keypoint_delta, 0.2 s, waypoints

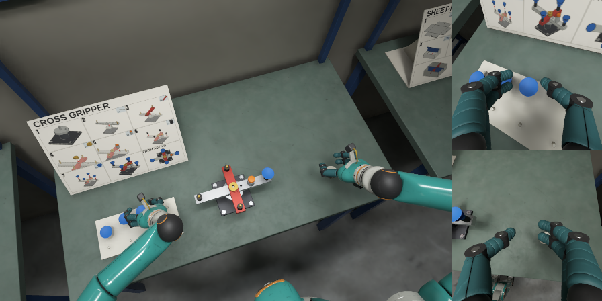R 332 938 387, -26 78 56, 91 0 42, 36, tips 0 -27 146, 12 26 146, -12 26 147. L -265 1040 269, -54 74 41, 75 20 63, 45, tips 0 32 145, 12 -30 146, -12 -32 146. Base. Camera 1108, 1 91 41, 100 -1 0

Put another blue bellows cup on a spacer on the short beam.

R500500500496500498504500501t500500500i500500500m500500500 L500503500503502502496500497t500500500i500500500m500500500 B500500500
